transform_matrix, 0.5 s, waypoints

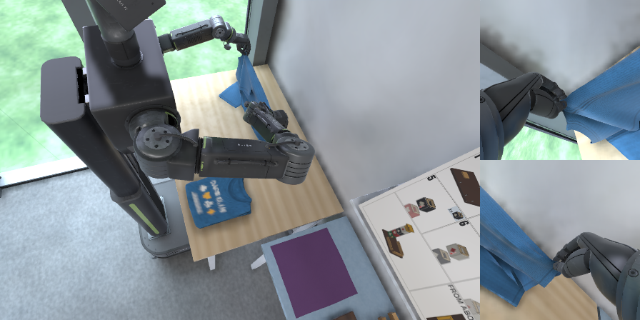R 517 -3 977, 22 4 -98, 96 14 22, 0, tips 13 38 103, 17 49 106, 2 46 105, -11 40 102, -24 41 92. L 524 427 977, 21 1 -98, -98 -6 -21, 0, tips 15 -40 101, 21 -49 106, 4 -46 104, -10 -43 102, -23 -44 92. Base. Camera 110 -511 1803, 22 42 -88, 94 -32 9
right matrix: -0.144 0.965 0.219 0.517 0.989 0.140 0.037 -0.003 0.006 0.222 -0.975 0.977; gripper: 0.000; thumb: 0.013 0.038 0.103; index: 0.017 0.049 0.106; middle: 0.002 0.046 0.105; ring: -0.011 0.040 0.102; little: -0.024 0.041 0.092
left matrix: 0.057 -0.975 0.214 0.524 -0.998 -0.056 0.013 0.427 -0.001 -0.214 -0.977 0.977; gripper: 0.000; thumb: 0.015 -0.040 0.101; index: 0.021 -0.049 0.106; middle: 0.004 -0.046 0.104; ring: -0.010 -0.043 0.102; little: -0.023 -0.044 0.092
base: 0.000 0.000 0.000

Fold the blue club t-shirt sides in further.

right matrix: -0.145 0.952 0.268 0.555 0.989 0.139 0.042 -0.004 0.003 0.271 -0.963 0.983; thumb: 0.017 0.063 0.089; index: 0.016 0.029 0.098; middle: 0.004 0.037 0.101
left matrix: 0.057 -0.963 0.263 0.562 -0.998 -0.054 0.018 0.426 -0.003 -0.264 -0.965 0.983; thumb: 0.016 -0.060 0.090; index: 0.016 -0.033 0.098; middle: 0.004 -0.040 0.101
base: 0.000 0.000 0.001
